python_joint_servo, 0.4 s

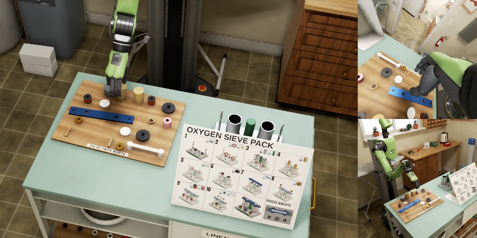R joints 37 13 99 -100 19, 616 -269 198, 1 1 -100, 92 -39 1, 51, tips 15 14 124, 24 80 125, 6 80 125, -10 40 67. Torso joints 757. Base. Camera 1826 -238 1500, -62 10 -78, 10 99 4
arm.servo_j([0.639, 0.229, 1.722, -1.742, 0.323])
arm.gripper.move(0.051)
arm.move_thumb(0.015, 0.014, 0.124)
arm.move_index(0.024, 0.080, 0.125)
arm.move_middle(0.006, 0.080, 0.125)
arm.move_ring(-0.010, 0.040, 0.067)
torso.move(0.757)
base.move(0.000, 0.000, 0.000)

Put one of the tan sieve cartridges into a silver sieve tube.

arm.servo_j([0.334, 0.267, 1.956, -1.700, 0.433])
arm.gripper.move(0.050)
arm.move_middle(0.007, 0.080, 0.125)
